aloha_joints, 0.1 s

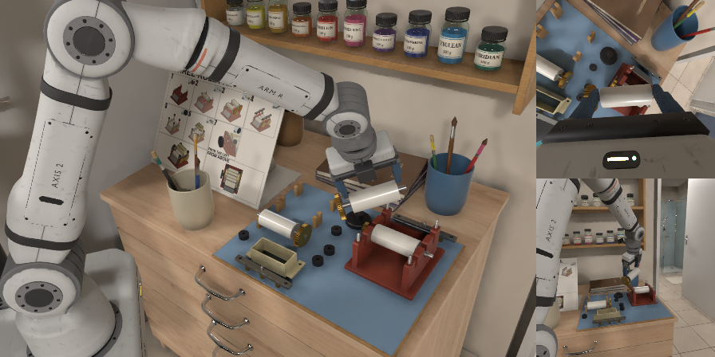R joints 2 20 103 27 38 83, 648 37 200, 37 26 -89, 91 -27 30, 93. Torso joints 356. Camera 295 -613 722, 19 80 -57, 96 -27 -7
[0.043, 0.353, 1.791, 0.466, 0.665, 1.440, 0.84, 0.356]

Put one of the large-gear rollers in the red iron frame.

[0.096, 0.372, 1.795, 0.535, 0.653, 1.607, 0.75, 0.356]
